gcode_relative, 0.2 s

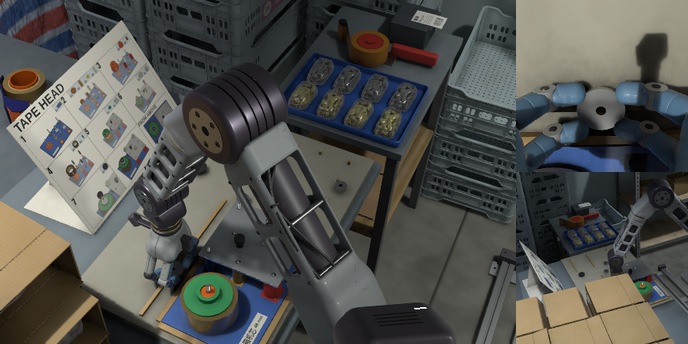R 770 -156 22, 1 0 -100, 1 -100 0, 23, tips 19 -20 131, 18 19 130, -18 18 131, -18 -20 130. Base. Camera 232 489 1169, 32 -61 -72, -89 -46 0

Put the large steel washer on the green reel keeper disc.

G91 G1 X0.0 Y0.0 Z0.0 A0.0 B0.0 C0.0 S7.1
M100 (thumb) 0.0 0.1 -1.2
M100 (index) 0.0 -2.7 -1.0
M100 (middle) 0.0 -1.9 -0.8
M100 (ring) 0.0 3.7 -1.3
